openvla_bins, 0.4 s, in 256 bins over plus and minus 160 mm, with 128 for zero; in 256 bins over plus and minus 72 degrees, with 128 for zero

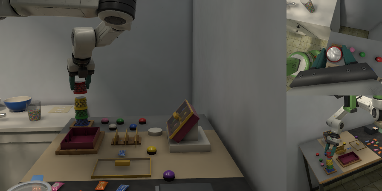R -254 -41 1244, -19 71 68, 92 -11 37, 51. Base. Camera 403, -3 -97 -22

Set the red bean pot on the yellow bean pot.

125 143 140 128 129 128 111 128 128 128
